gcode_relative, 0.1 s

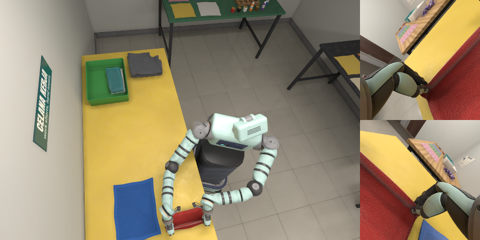R 687 -285 46, -1 0 -100, 92 39 -1, 1, tips 13 28 105, 18 42 106, 4 42 104. L 599 -82 46, -1 0 -100, -92 -39 1, 0, tips 13 -30 105, 18 -41 105, 4 -40 104. Base. Camera 761 -346 1532, -50 -2 -87, -19 98 9

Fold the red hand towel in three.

T1 G91 G1 X1.5 Y0.4 Z-6.6 A0.0 B0.0 C0.0 S0.0
T2 G91 G1 X1.1 Y0.3 Z-6.3
